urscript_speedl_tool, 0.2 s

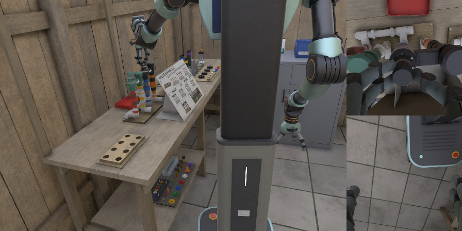R 491 701 1002, 0 100 0, -99 0 11, 126, tips 0 -75 146, 12 74 147, -12 74 147. L -212 360 1526, -1 100 0, 51 1 86, 20, tips 0 19 145, 12 -20 146, -12 -18 147. Base. Camera 1451, -3 43 90, 100 8 0

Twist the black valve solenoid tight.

speedl(in_tool([0.000, 0.000, 0.000, 0.00, 0.00, 0.00]), a=5) # right
rq_move(0) # right
set_thumb([0.000, 0.000, 0.000]) # right
set_index([0.000, 0.000, 0.000]) # right
set_middle([0.000, 0.000, 0.000]) # right
speedl(in_tool([-0.007, 0.001, 0.012, 0.00, 0.01, 2.12]), a=5) # left
rq_move(250) # left
set_thumb([0.000, -0.101, -0.064]) # left
set_index([0.000, 0.083, -0.042]) # left
set_middle([0.000, 0.084, -0.044]) # left
set_base([0.000, 0.000, 0.00])
